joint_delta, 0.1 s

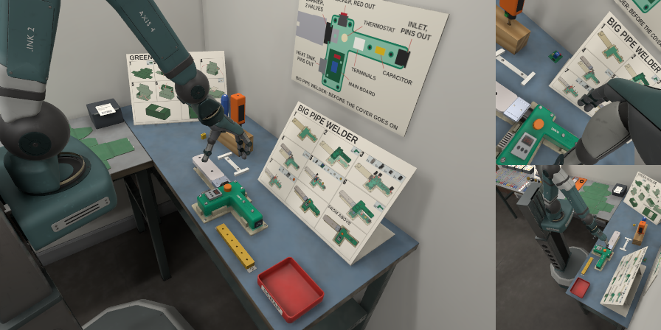R joints 18 13 139 1 0, 436 -110 1007, -16 5 -99, 94 -31 -17, 96, tips 15 -10 124, 21 103 125, 4 104 125. Torso joints 720. Base. Camera -39 -646 1520, 58 54 -61, 69 -72 1

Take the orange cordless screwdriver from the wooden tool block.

R452515463508503480t500513501i500488500m500488500
